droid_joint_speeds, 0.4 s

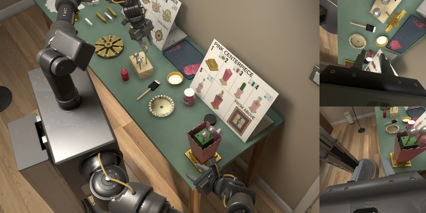R joints 85 53 -123 114 -21 27 -138, 374 -170 270, -26 78 -56, 95 31 0, 45. L joints 87 76 -102 97 -62 8 46, 461 502 271, 15 -26 -95, 91 42 3, 40. Torso joints 931. Base. Camera 90 -694 1565, 18 54 -82, 92 -40 -6

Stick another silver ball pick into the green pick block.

[0.00, 0.00, 0.00, -0.01, 0.00, 0.01, 0.00, 0.59, -0.23, 0.42, 0.02, -0.31, 0.29, 0.24, 0.01, 0.64, 0.000, 0.000, 0.000, 0.000]
